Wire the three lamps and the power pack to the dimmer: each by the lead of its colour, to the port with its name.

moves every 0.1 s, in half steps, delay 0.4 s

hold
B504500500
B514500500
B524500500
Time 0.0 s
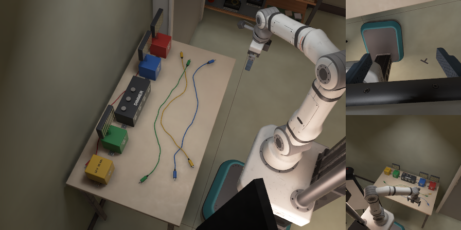C562 R596780466499600500543500590110e624687385

B529500500
B525500501
B515500501
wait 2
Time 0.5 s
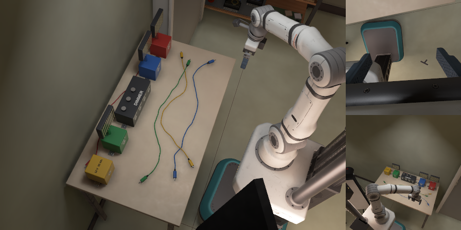C562 R592780468499600501543500590110e619687387

hold
hold
R495504504500506500460 B500500500
R488512509501514502460
R473524519501524502460
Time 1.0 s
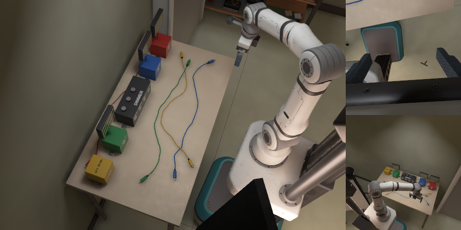C562 R586780471499600501543500590110e613687390

R462534528501532504460
R452544536503538503460
R449550540503540503460
R445552541503538503460
R443550542503538503460
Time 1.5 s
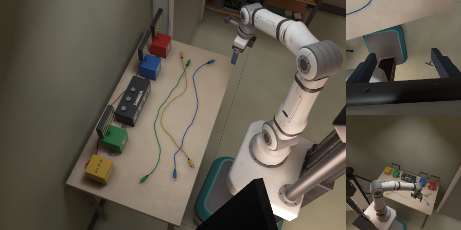C562 R582783474498600501554500584088e612687393

R443550542505538502500
R443550542506540504500
R445552541506540504500
R446552543503538503500
R446552543505538502500
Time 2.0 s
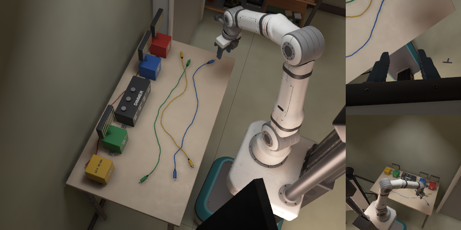C562 R568796485497600504579500561043e604690408

R444552544505538502500
R445550539505538502500
R445550541505538502500
R445552541504540500500
R447556540506540500500
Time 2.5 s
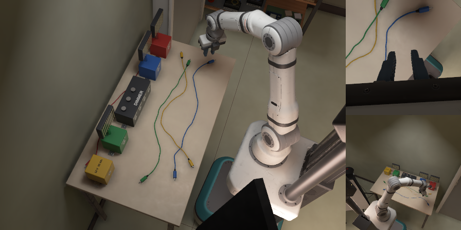C562 R554809496497600509595500531025e594697423

R451560539506538500500
R456562535506538500500
R465560527504538500500
R475556519504538500500
R487542510504530500500
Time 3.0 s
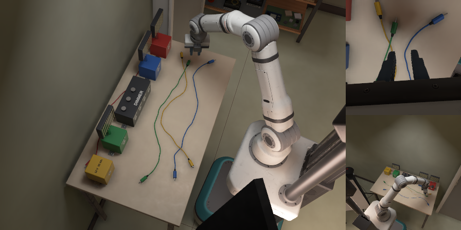C562 R541821505501599513600499500025e581708436

R495528504504520500500
R498512501
hold
R500500500500500500500
hold
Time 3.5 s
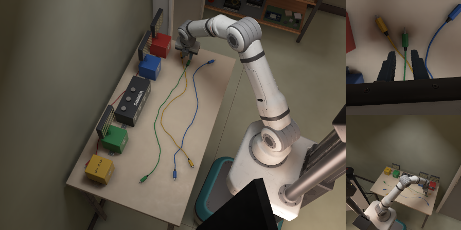C562 R533836512506599516594500466025e572720445

hold
R503506501
R505516502
R508534503
R509546505
R509556507
R507554508
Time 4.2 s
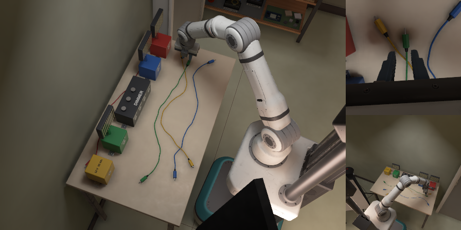C562 R533837512506598516593500464025e571721445

R505542507
R501524504
R501510502
hold
hold
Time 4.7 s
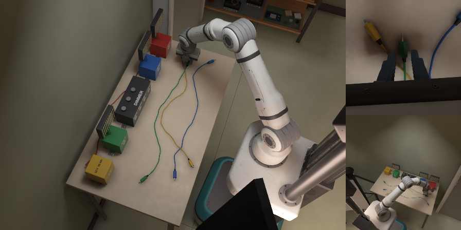C562 R535849514506598516593500464025e569727450

hold
R500500500498500501475
hold
R500500500500500500500
hold
hold
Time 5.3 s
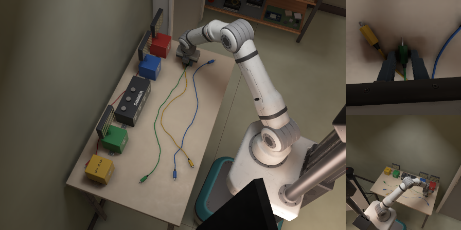C562 R535853514506598516593500464025e568729452

hold
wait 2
R502492499
R499482498500496500500
R497468493500488500500
R491458484500478500500
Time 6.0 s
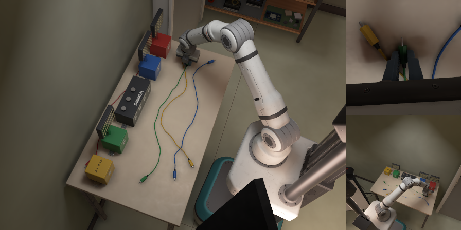C562 R535853514506599516593500464013e568729452

R484454470500470500500
R476460456498464501500
R470470445498462501500
R470480441498462501500
R467488440500462500500
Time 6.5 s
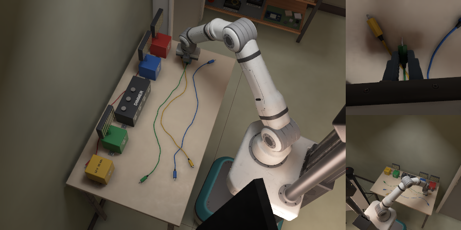C562 R534846512504598517597500474013e569725449

R467494438500462500500
R467498438500462500500
R469500437498462501500
R467500438498462501500
R466500436498462501500
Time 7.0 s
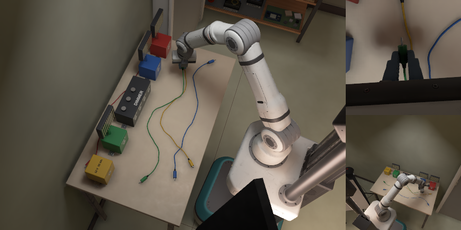C562 R526840498499599517600500508013e569717440

R466498436500462500500
R469498437500462500500
R469500437497462499500
R467500438498462501500
R467498438498462501500
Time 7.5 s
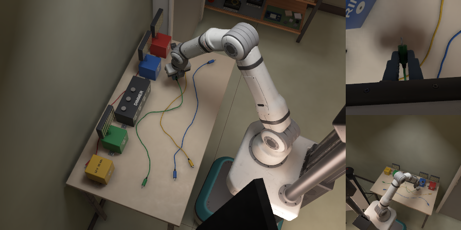C562 R518840482493599515591500541013e566713432

R469498437500462500500
R465500439500462500500
R463502439500462500500
R458504443498462501500
R456506449498462501500
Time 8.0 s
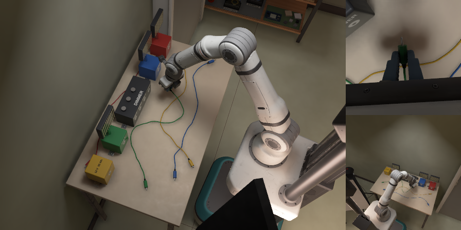C562 R509840466489599512572500569013e563711424

R455510462500464500500
R455512475500470500500
R466510490500482500500
R478506498498492501500
R490502502
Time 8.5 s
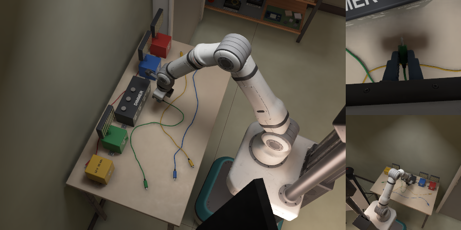C562 R499841451485599507545500589013e558711418

R496500501500498500500
hold
hold
hold
R496500501
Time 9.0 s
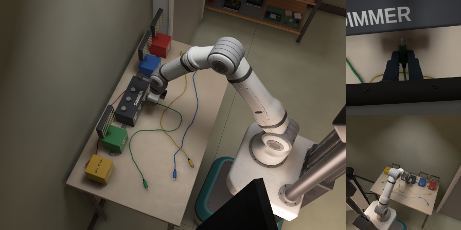C562 R492843450485599505534501594013e554715418

R493500503
R489500504
R489498504
R489498504
R489498504
R489500504
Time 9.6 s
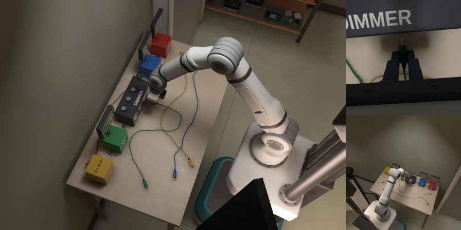C562 R491843450485599505534500594013e553715418

R489500504
R487500505
R483500507
R481502507
R481502507
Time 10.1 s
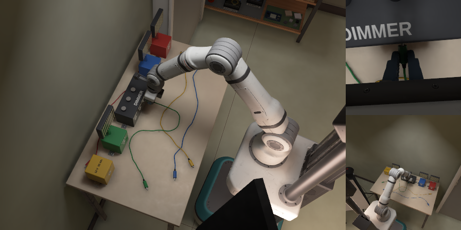C562 R489843451485599505534500594013e552717418

R478502509
R474502510
R472502511
hold
R483502507
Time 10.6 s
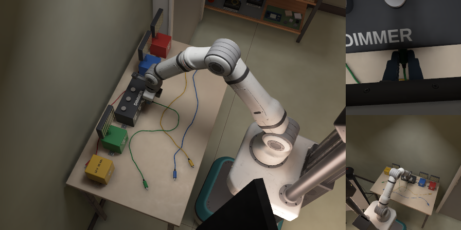C562 R487843451486599505534500594013e551718419

R489502504
R493502503
R498502501
R500502500
hold
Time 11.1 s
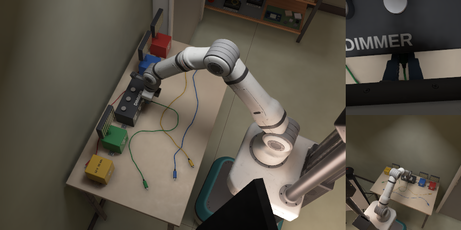C562 R486842452487599504534500594013e550719419

hold
R500500500500500500512
hold
hold
hold
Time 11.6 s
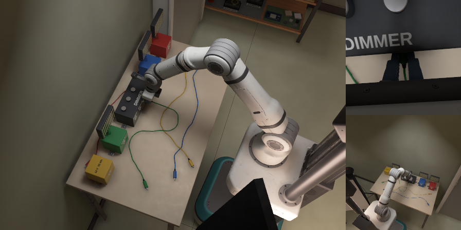C562 R486843452485599505534500594013e551718418

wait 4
R508490499
R515480500500502500500
R532462509500510500500
R546452525500518500500
R556454555500528500500
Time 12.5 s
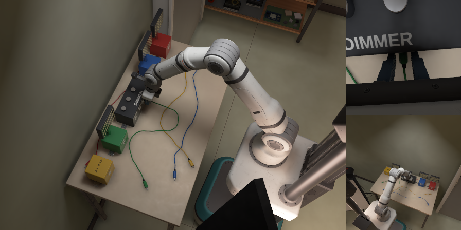C562 R486843452485599505534500594025e551718418

R560468580500534500500
R554486597500538500500
R549496603500540500500
R548500606502540499500
R548502606502540499500
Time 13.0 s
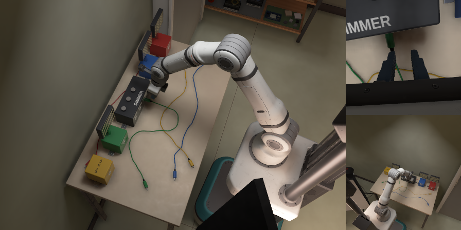C562 R495834457485599507545500589025e559711418

R547502606502540499500
R547502606500540500500
R547502606500538500500
R546504604502538499500
R546508604502538499500
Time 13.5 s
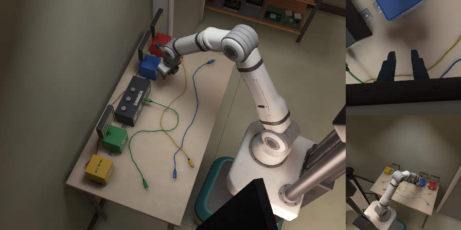C562 R508832483488599512573500569025e565712430

R545514603502540499500
R540526590502540499500
R532538569502538499500
R517538538502528499500
R507530519503520501500
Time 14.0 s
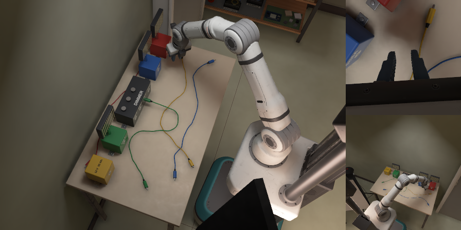C562 R520833510493599515592500540025e569720443

R501516504
hold
hold
hold
hold
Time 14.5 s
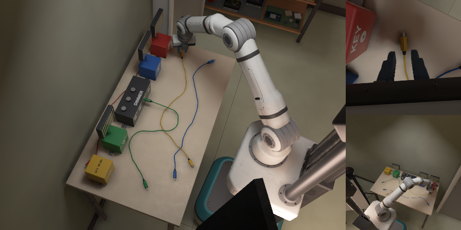C562 R527841525498599517599500512025e570729453

hold
R500508500
R501520502
R500536506
R499546509
R500544506
R500530504500502500500
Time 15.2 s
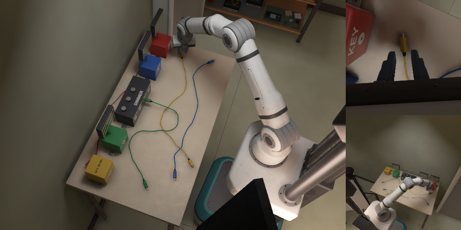C562 R527842525498598517599500511025e569730453

hold
R500502500500500500500
R500500500
hold
R500500500500500500475
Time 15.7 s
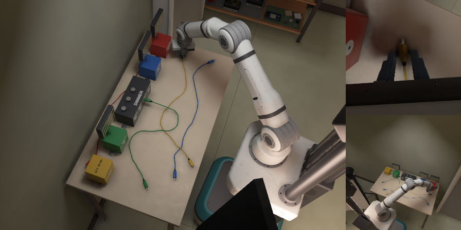C562 R527852527498599517599500511025e568736456

hold
hold
hold
hold
hold
hold
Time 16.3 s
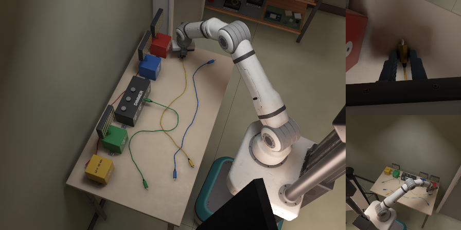C562 R527852527498599517599500511017e567736457

hold
R504490499500498500500
R504478494500496500500
R505460481500486500500
R501448465500476500500
R492448441498466501500
R482460421497462499500
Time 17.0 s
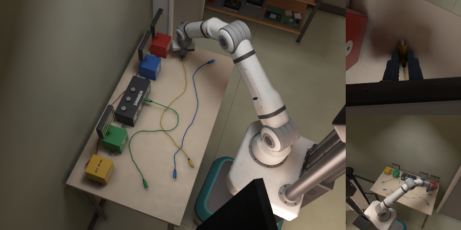C562 R527852527498599517599500511013e568736456

R471476410499460498500
R466488408500460500500
R463496407498460501500
R463498407498460501500
R461498408498460501500
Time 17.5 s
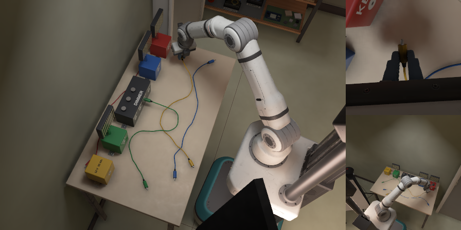C562 R525840513494599516593500536013e570724448

R461498408500460500500
R463500407500460500500
R461500408498460501500
R458500409497460499500
R453502415497460499500
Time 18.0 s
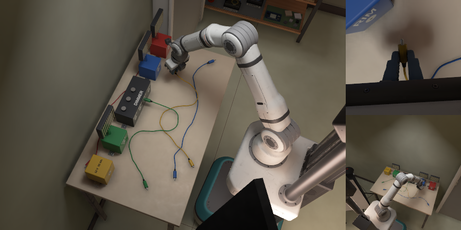C562 R516840489489599513575500567013e567716436

R449508430500464500500
R448514450500468500500
R455514475498478501500
R469510493498488501500
R486504501
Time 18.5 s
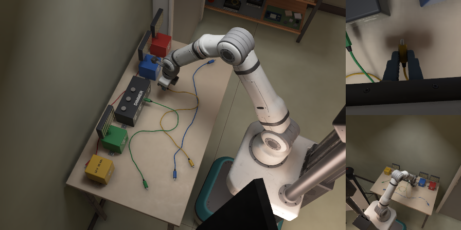C562 R504840467486599508547500589013e562713426

hold
hold
hold
hold
hold
